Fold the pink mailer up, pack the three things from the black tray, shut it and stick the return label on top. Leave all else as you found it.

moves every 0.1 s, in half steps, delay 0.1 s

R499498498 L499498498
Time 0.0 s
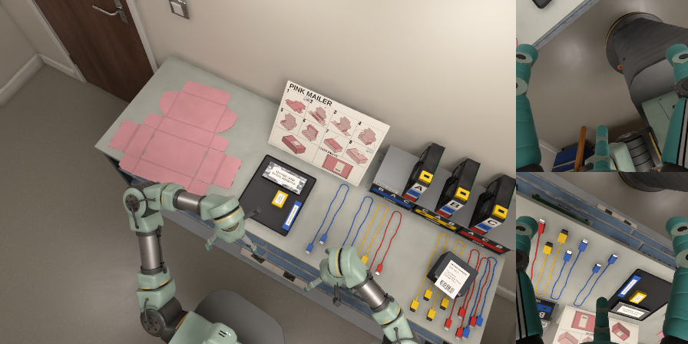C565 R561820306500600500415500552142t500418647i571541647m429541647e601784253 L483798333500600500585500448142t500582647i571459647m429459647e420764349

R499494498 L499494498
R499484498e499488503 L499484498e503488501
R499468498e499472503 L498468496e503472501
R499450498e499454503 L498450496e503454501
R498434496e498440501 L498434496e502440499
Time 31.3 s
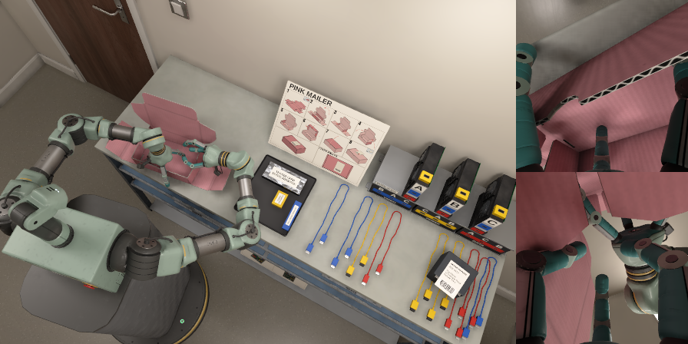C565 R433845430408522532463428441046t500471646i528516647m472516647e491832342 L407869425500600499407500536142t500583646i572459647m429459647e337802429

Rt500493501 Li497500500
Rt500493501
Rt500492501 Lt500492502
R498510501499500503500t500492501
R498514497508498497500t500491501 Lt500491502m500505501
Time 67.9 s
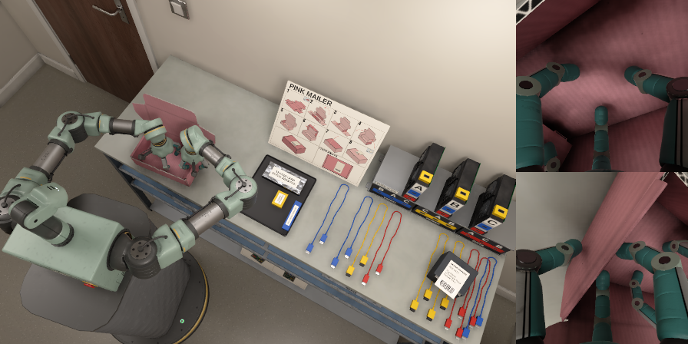C565 R436861425490599504409489539039t500466647i521513647m480513647e488797371 L407868435501600500408501540060t500537646i534483646m467480646e337800430

R505506497i495496499m505495499 Lm497498501
R505506497i495495499m506495499 Lt500502501i500500501
Ri495495499 Li500499501m497499501
Ri495495499m506494499
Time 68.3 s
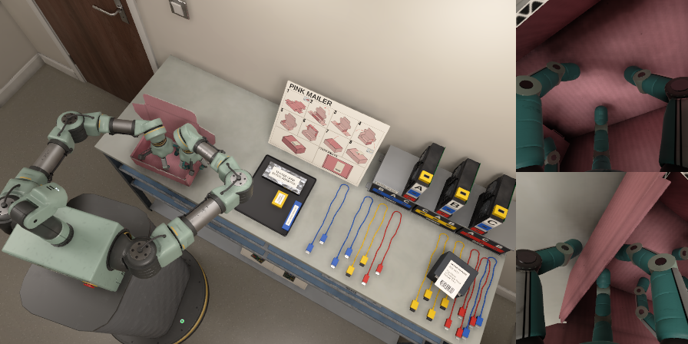C565 R436862425495600502408495539036t500466646i518513648m483513648e487796373 L407868435501600500408501540060t500537647i534484647m467480647e337800430

Ri494494499m506494499 Li500498501
Ri494494499m506493498 Lt500503500i499498501m498500501
Ri494494498m507493498 Li499497501
Ri493493498m507493498
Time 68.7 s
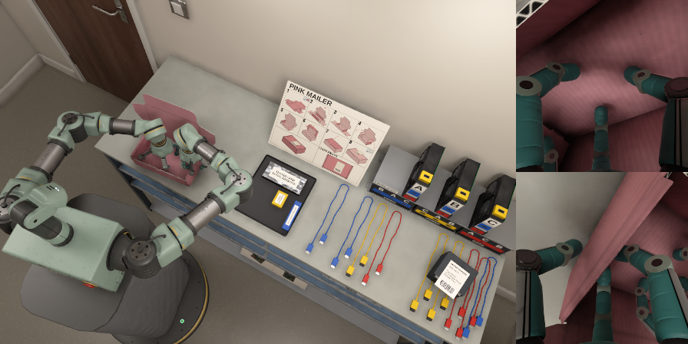C565 R436862425495600502408495539032t500466646i516512648m485512649e487796373 L407868434501600500408500540060t500537647i534483647m467480647e337800430

Ri493493498m507493498 Lm498501501
Rm507492498 Li499496501
Ri493493498m508492498 Lt500501501i498496501m499501501
Ri493493498 Lm499502501
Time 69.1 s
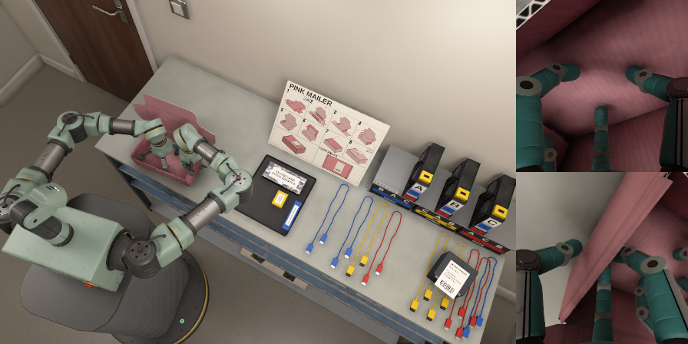C565 R436862425495600502408495539028t500466646i513511649m488510649e487796373 L407868434501600500408501540061t500538646i534483647m466480647e337800430

Ri493493498m508492497 Li498495501
Ri492492498 Li498495501
Rt500504499i491492495m510491494 Li498495501m500503501
Rt500515495i479484485m523483484
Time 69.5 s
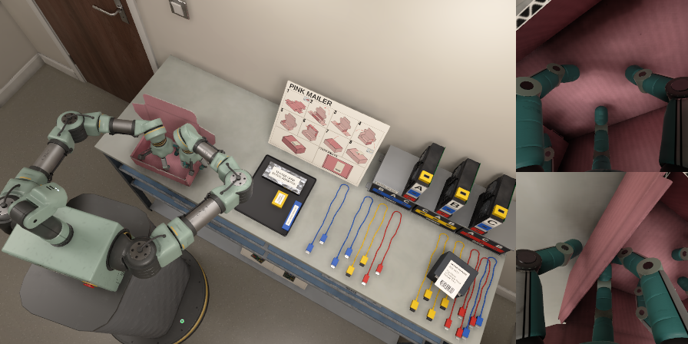C565 R436862425495600502408495539024t500466646i510509649m491509649e487796373 L407868434500600500408500540061t500538647i533481647m466479647e337799430

Rt500526490i469478472m533477471 Lm500503501
Rt500526488i468478468m534476467 Lt500501500m500504501
Ri468480470 Lm500504500
Rt500521490m533480469 Lm500504500
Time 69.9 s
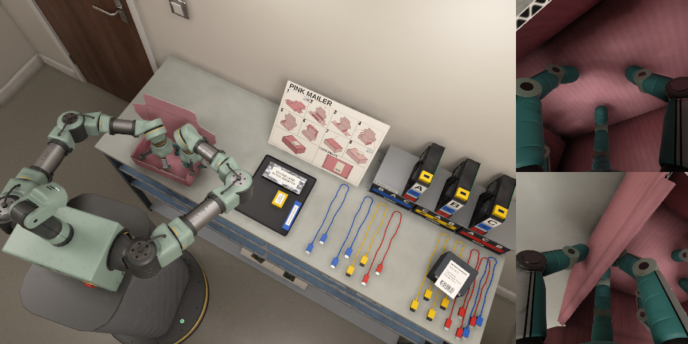C565 R437863425496600502408495539007t500477643i506503646m496503647e487796373 L407868434501600500408500540061t500538647i532481647m466480647e337799430

Rt500519491 Lm501504500
Lm501505500
Lt500501500i501496500m500504500
L493486500t500510500i509492500m492500500
L494440499t500521499i519486499m482494500
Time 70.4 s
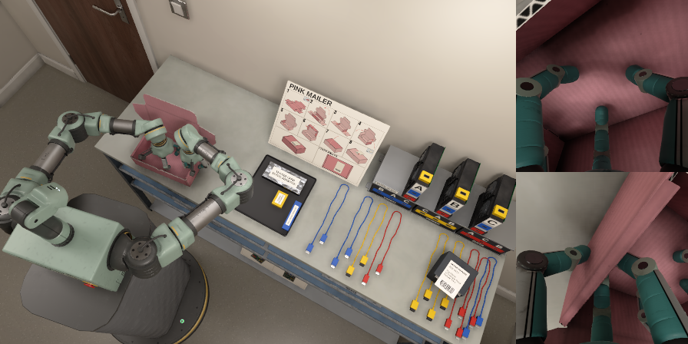C565 R437863425496600502408495539006t500478643i506502646m496502647e487796373 L407868434500600500408500540060t500538647i532481647m466481647e337799430

L493396493499502491500t500526499i525484499m477490500
L491362482496508472500t500513499i515493499m486490499
R495496496500500500500 L488364462492518441500t500503500i504500500m496494499
L486380443488526409500t500497501i498504501
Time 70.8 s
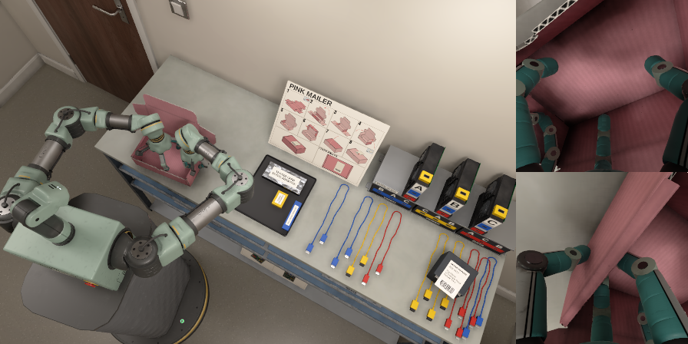C565 R437863425495600502408495539006t500477643i506502646m496502647e487796372 L407855433507600499409507542107t500561646i554467646m447472647e330792432

L498402424486534382500i497504500m502500500
L514420409484538364500i498502500
L539434396482540358500
L561446387481540356500
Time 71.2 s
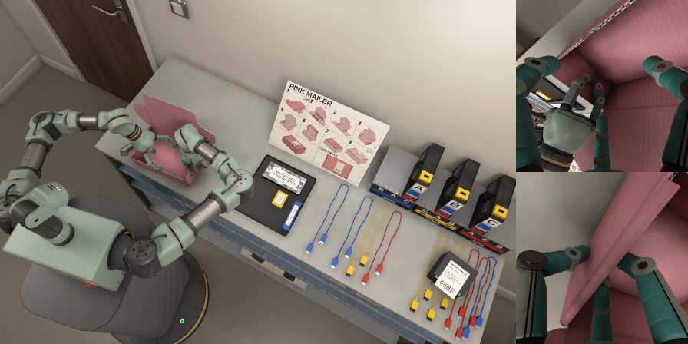C565 R437863425495600502408495539006t500477643i506502646m496502647e487796372 L409840421559579485438557553101t500559647i550471646m449471646e304814427

L579458392483532370500
L589470405486524391500
L589490428490514424500
L587512451
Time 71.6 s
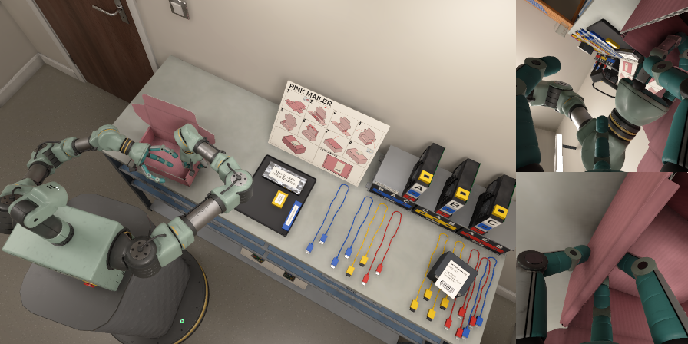C565 R437863425495600502408495539006t500477643i506502646m496502647e487796372 L422832405590526466496584553101t500559647i550471646m449471646e305842410

L568520469
L542518484
L518508491
hold
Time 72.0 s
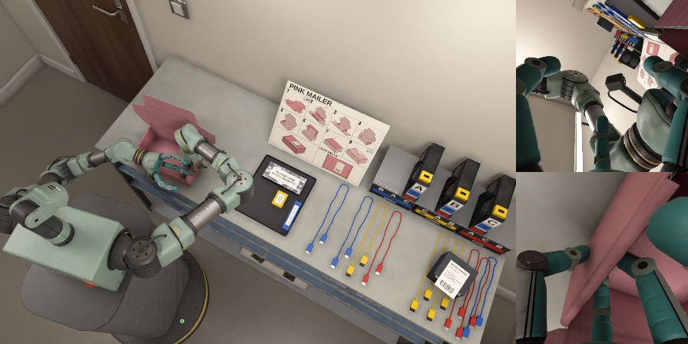C565 R437863425495600502408495539006t500477643i506502646m496502647e487796372 L432834400592513464508585552101t500559647i550471646m449471646e312847406

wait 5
L496496498
hold
hold
hold
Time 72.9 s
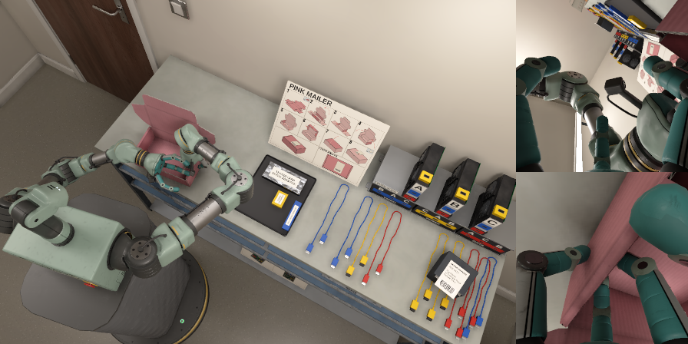C565 R437863425495600502408495539006t500477643i506502646m496502647e487796372 L432834400592513464508585552101t500559647i550471646m449471646e312847406

L499500498
L500510496501500497500
L500524496500498496500
R499498498 L500534496
R499502498 L500538496
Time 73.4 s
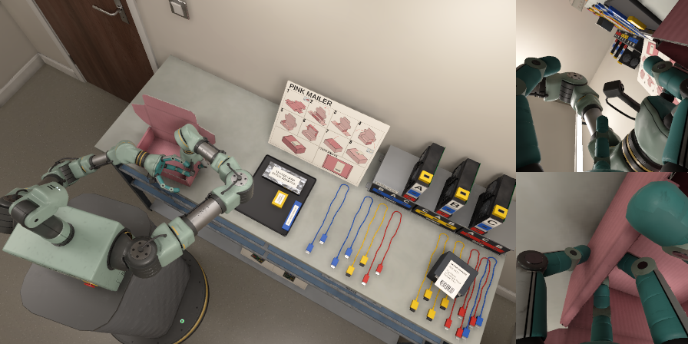C565 R437863425495600502408495539006t500477643i506502646m496501647e487796372 L432837400593512464509585552101t500559647i550471646m449471646e312849404

R499508498 L498538497
R499514498 L499542494
R499524498 L499548491t500508499
R499530498i468486472m532484470 L500552488t500513499
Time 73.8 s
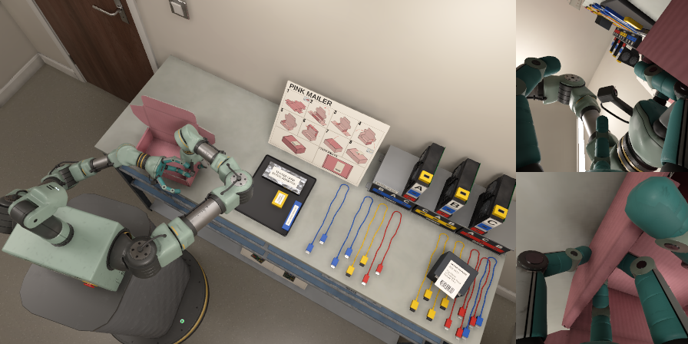C565 R437864425496600502408495540004t500480642i506499645m497499646e487797372 L432841401593511466510583555092t500545646i550471646m449471646e311851402

R499530498t500516493 L500548488t500518499
R499528498 Lt500524500
Lt500530500
Rt500517492 Lt500534499
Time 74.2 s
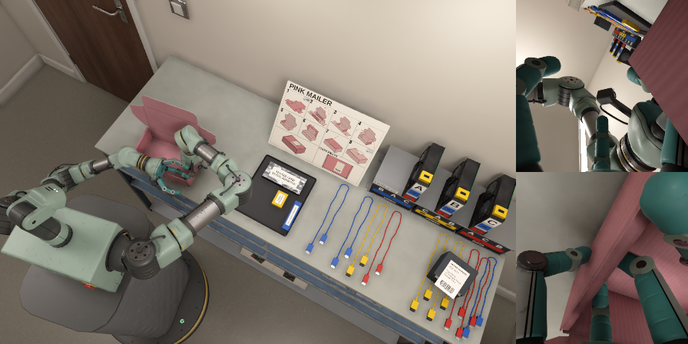C565 R437865425496600503408495540005t500479642i507498645m497498645e487798373 L432843400593511466511582556089t500540645i550471646m449471646e311852401

Lt500538499
L504526491t500541498
R499514498 L505502492t500545496
R499510498 L506480494t500547494
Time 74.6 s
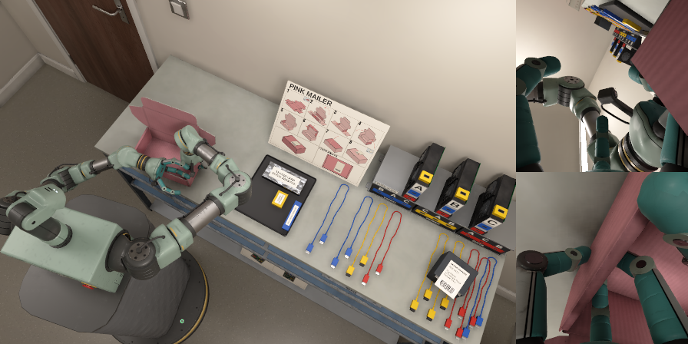C565 R437865425496600503408495540005t500479642i507498645m497498645e487798373 L432842400593511466511582556091t500544646i550471646m449471646e311852401

R499508498 L505478497t500547492
Lt500543490
Lt500536490
Lt500531491
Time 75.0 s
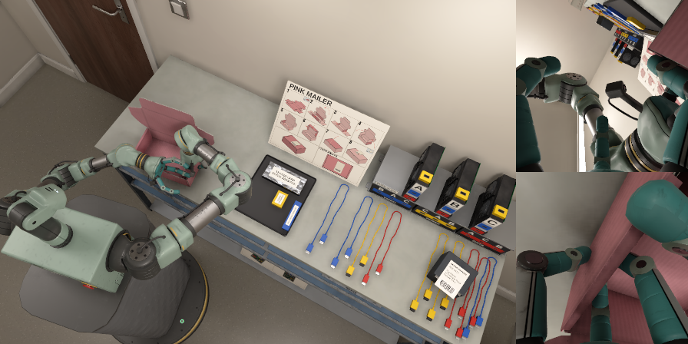C565 R437865425496600502408495539005t500479642i507498645m497498645e486798373 L432838399593511465510584553106t500565645i550471646m449471646e312850404

L501512502t500527492
Lt500524493
Lt500522494
R500500500500500500500 Lt500520494
Lt500518495
Lt500516496
R500500500 Lt500515497
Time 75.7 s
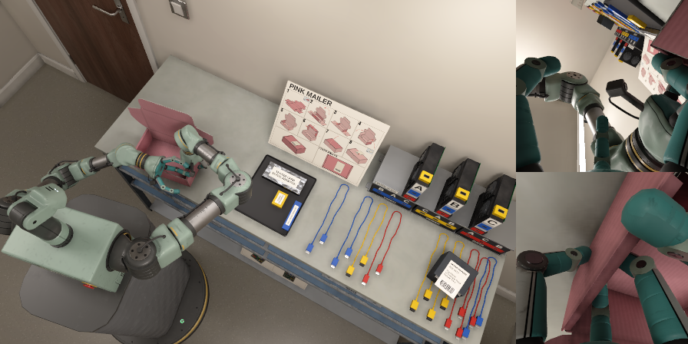C565 R437865425496600502408495540005t500479642i507498645m497498645e486798373 L432837399593511465510584553106t500567645i550471646m449471646e312850404

R500498500 Lt500513497
Lt500512498
Ri468487472m530485471 Lt500511498
Ri469487472 Lt500510498
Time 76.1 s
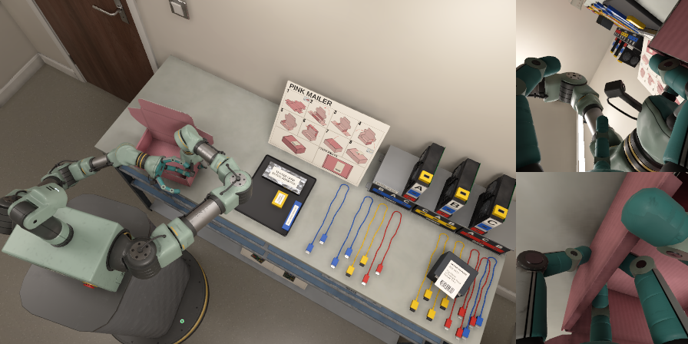C565 R437865425496600502408495540005t500479642i507498645m497498645e486798373 L432838400593511465510584553104t500564646i550471646m449471646e312850404

R499498498m529485471 Lt500509498
Ri470487472m528485471 Lt500508499
Ri471487472 Lt500508499
Ri472487472m527486471 Lt500507499
Rm526486471 Lt500507499
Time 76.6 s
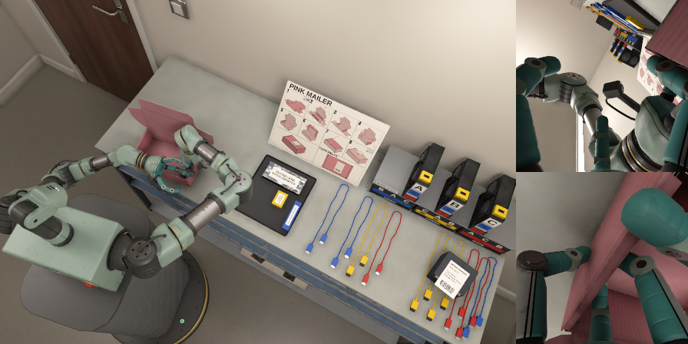C565 R437865425496600502408495539005t500479642i506498645m497498645e487798373 L432838400593511465510584553103t500562646i550471646m449471646e312850403

Rt500510496i486492487m513491486 L502504496497498502500t500495500i493504500m507504500
Rt500501500i504499500m496499500 L509498499497494502500t500488501i489506500m511506500
Rt500498500i508500501m492500501 L508486497497492502500t500488501i489506500m511506500
Rt500497500i509500501m491500501 L497462495t500491500i490506500m511506500
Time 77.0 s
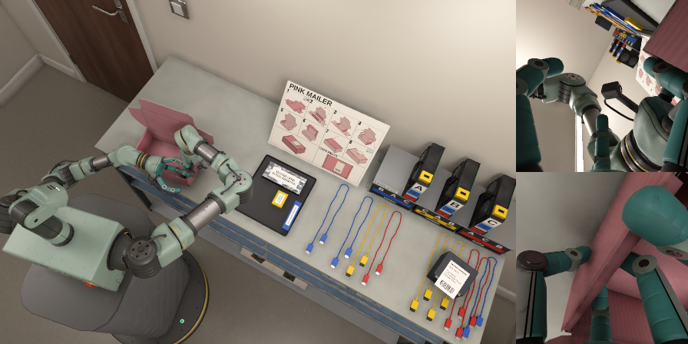C565 R437865425496600502408495539007t500478643i508499644m495500644e487798373 L433839400593512466508585552087t500554647i544475646m456475646e312850403

Rt500497500i508501501m491501501 L479450497500496500500t500495500i490506500m511506500
Rt500492501i510506501m489505501 L461448501t500495500i490506500m510506500
R501494497500498500500t500478503i521517501m475516501 L442460513501498502500t500489500i495503500m504502500
R503482498500496500500t500472503i525520501m469522500 L422478530499498506500t500488500i496503500m504502500
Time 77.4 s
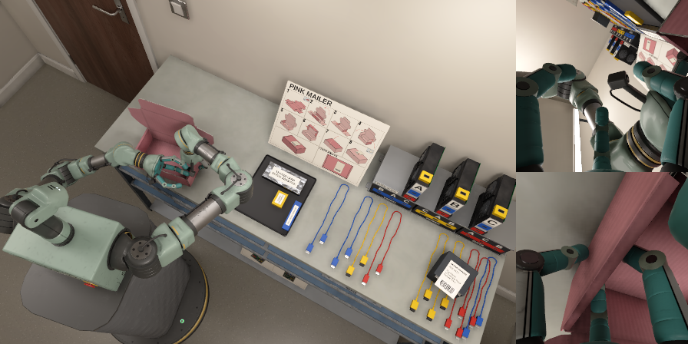C565 R437865425496600502408495539025t500472643i518502645m485502645e487798373 L430833400594512469507585552065t500546647i533481647m467481647e308848405

R506460499500492500500t500469503i527521501m470522501 L397492550496496512500t500495500i499501500m501501500
R509432499500490500500t500472501i525518500m474518500 L370502571492494521500t500495498i489507497m512507497
R502406496500490500500t500471500i524517500m477515500 L348506585491492527500t500497500i498501500m502501500
R491390489t500480500i519513500m481512500 L337506590489492532500t500491498i491505497m509505497
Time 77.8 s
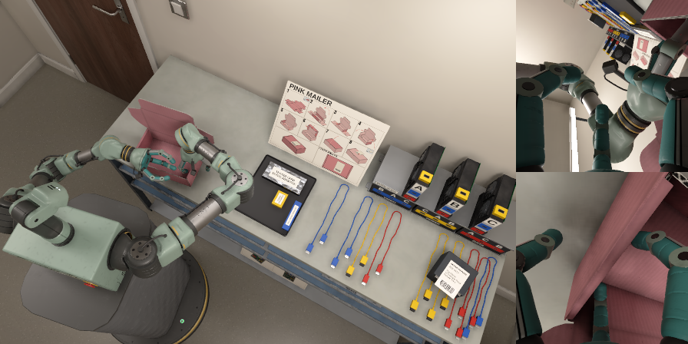C565 R438859426495600502407495536100t500435647i548525647m451526647e488793372 L415832408594518471499586550049t500536646i527485646m473485646e292842407

R490392476500492500500t500491500m486510499 L337504582489492532500t500500501i503498501m497498501
R507408458500482500500t500498499i505504499m493506499 L347500569488492531500t500500501
R541426437499464498500t500503500m499501500 L359496557490492530500t500502501
R588444415501438497500t500505500m502499501 L369494546491494527500
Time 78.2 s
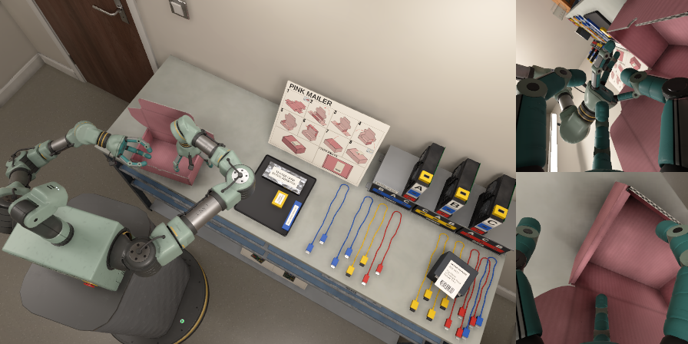C565 R437844422495600502405495530135t500421647i563536647m435537646e491783370 L390833421591532474482588545048t500534647i527484646m473484646e273830406

R630456398501418497500t500507500i499500500m503499500 L373494541491494527500
R661466391501404497500m502499500 L375496538491494527500
R669476397501404497500 L377496534491494527500
R665486414501410497500 L379494533491494527500
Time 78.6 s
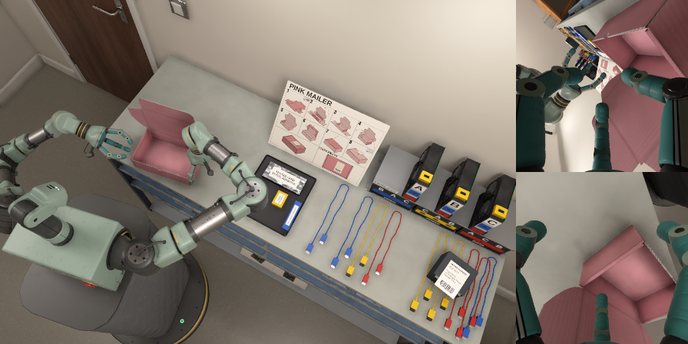C565 R456837408497600501401497490128t500428647i563536646m438536647e504777349 L371833428587543475469586540050t500533647i528484646m472484646e260819403

R659496437501420497500 L380494530491492527500
R653508459501428497500 L382496526492492526500
R654518480500434496500 L383496521492492526500
R657530495500438496500 L386496514492494526500
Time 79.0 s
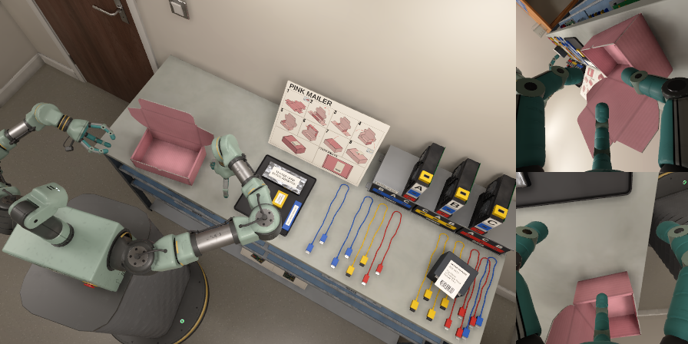C565 R481837398497600500414498450128t500428647i563536646m438536647e510775332 L352833433581554476455583534050t500533647i528484646m472484646e251810399

R662538510501440497500 L389496507491494527500
R667548526501442497500 L393496503492494526500
R665556539502444496500 L399496497491494524500
R659564552502450496500 L406496492491494524500
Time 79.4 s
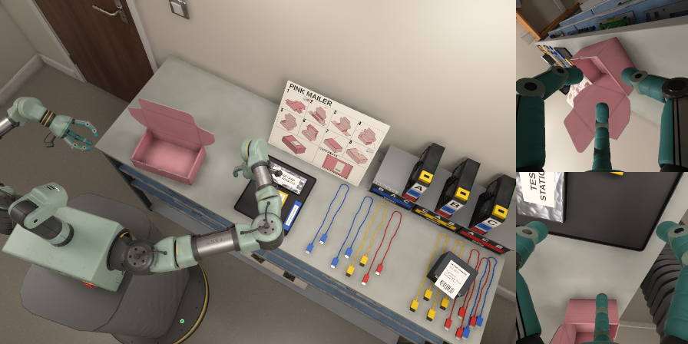C565 R506843400498600499433498426128t500428647i562536646m438536647e510777331 L335833434574563476443577529050t500533647i528484646m472484646e245801394

R645564556502456496500 L417496488492496521500
R605548543502468496500 L442496489495496515500
R561528526 L466498491
hold
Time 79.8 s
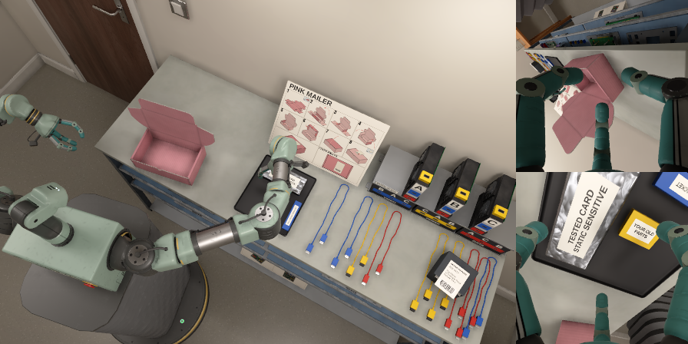C565 R527852408499600500451499413128t500428647i562536646m438536647e507781341 L323833433568570476435572525050t500533647i528484646m472484646e241796390

hold
hold
hold
R500534500500502500500
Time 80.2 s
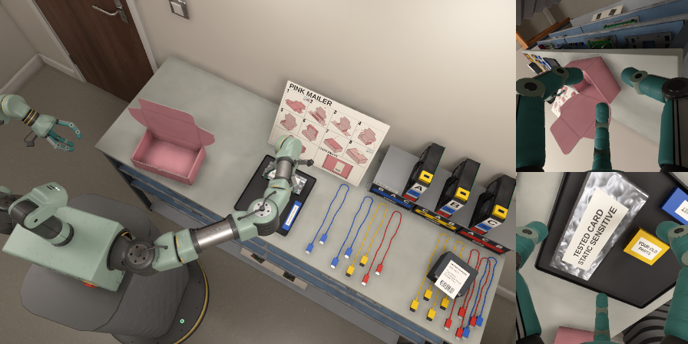C565 R529853409500600500453500412128t500428647i562536646m438536647e507781342 L322833433567570476434571524050t500533647i528484646m472484646e241796390

R503568501
R504584500
R503576498500502500500
R501548497
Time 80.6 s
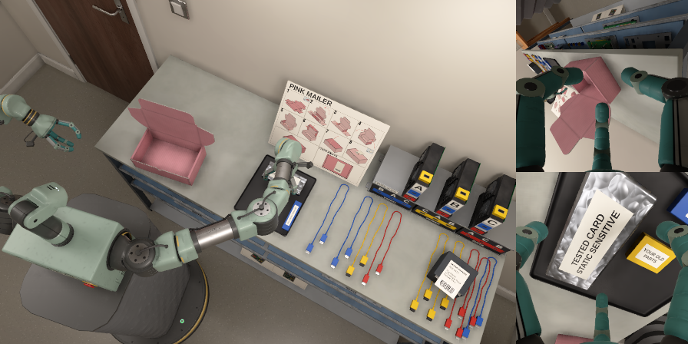C565 R529862409500600500452500412128t500428647i562536646m438536647e506787344 L322833433567570476434571524050t500533647i528484646m472484646e241796390

hold
hold
hold
hold
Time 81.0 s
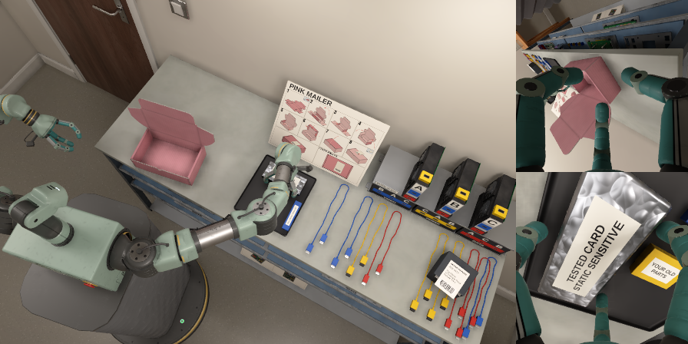C565 R529866409500600500452501412128t500428646i562536646m438536647e506789344 L322833433567570476434571524050t500533647i528484646m472484646e241796390

hold
Rt500505500i495497500m504498500
hold
Ri495497500m504498500
Rt500503500i495497500m504497500
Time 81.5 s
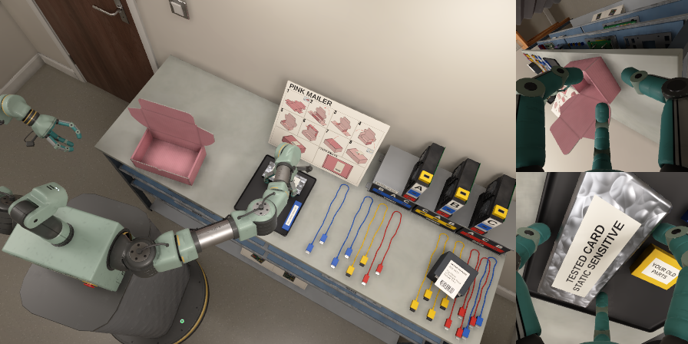C565 R529867409500600500452500412119t500432646i558533646m441534647e506789344 L322833433567570476434571524050t500533647i528484646m472484646e241796390

Ri495497500m505497500
Rt500502500i495497500
Rt500503500i495497500m505497500
Rt500504500i495497500m505497500
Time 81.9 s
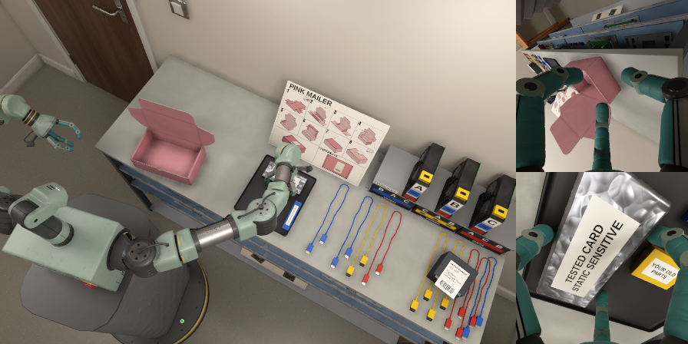C565 R529867409500600500452500412110t500435646i553530646m446531646e506789344 L322833433567570476434571524050t500533647i528484646m472484646e241796390

Rt500504500i495497500m505497500
Rt500499500i499500500m505497500
Rm505497500
Rm505497500
Rm505497500
Rm500499500
Rt500509501i494496501m505496501
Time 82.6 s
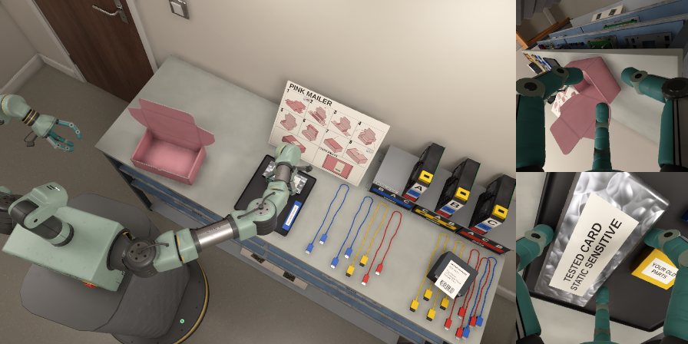C565 R529867409500600500452500412104t500434646i550530646m453528646e506789344 L322833433567570476434571524050t500533647i528484646m472484646e241796390

Rt500514501i488492500m510493500
Rt500517500i483490499m515490499
Ri486490499
R501486497t500516500i491491499m510490499
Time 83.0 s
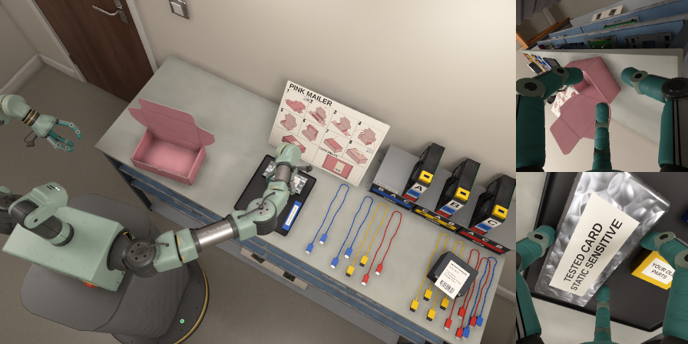C565 R529867409500600500452500412094t500437647i543528647m458528647e506789344 L322833433567570476434571524050t500533647i528484646m472484646e241796390

R501468497t500515500i495491500m508489499
R498440497i496490500m506488499
R495412496e504450495 Le503502505
R474400492
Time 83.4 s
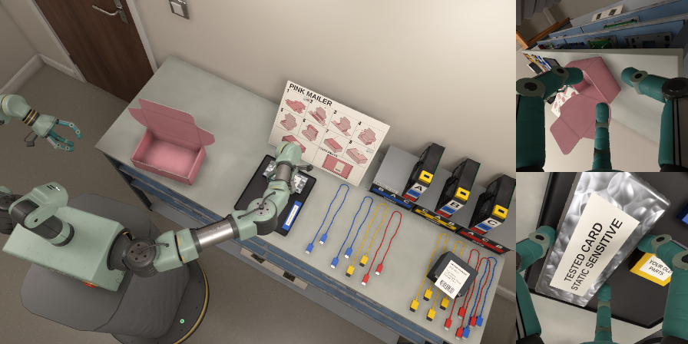C565 R529862409500600500452500412092t500437646i542528647m459528647e507785343 L322833433567570476434571524050t500533647i528484646m472484646e241796390

R443406484500498500500i496489499m505487499
R398422472
R352438462500494500500
R317448458500494500500i498490499m504487499
